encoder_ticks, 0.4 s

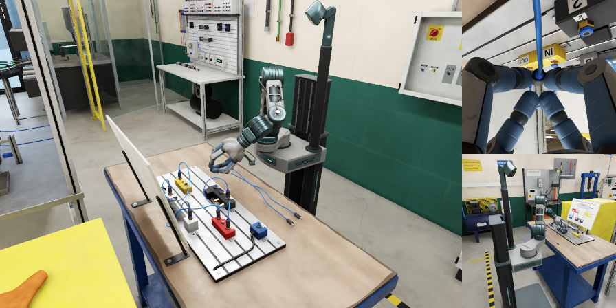R joints -31 -28 12 122 58 29 11, 571 211 121, 64 -38 -67, 77 31 55, 15, tips 0 -21 156, 19 0 155, 0 13 152, -13 0 152. Torso joints 536. Base. Camera 1053 1200 706, -45 -78 -43, -87 50 -1
1691,1724,2185,3439,2707,2379,2179,15,0,-21,156,19,0,155,0,13,152,-13,0,152,536,0,0,2048

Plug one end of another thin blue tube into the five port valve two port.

1729,1706,2223,3419,2587,2289,2089,0,0,-14,153,9,-1,151,0,8,151,-9,0,151,536,0,0,2048
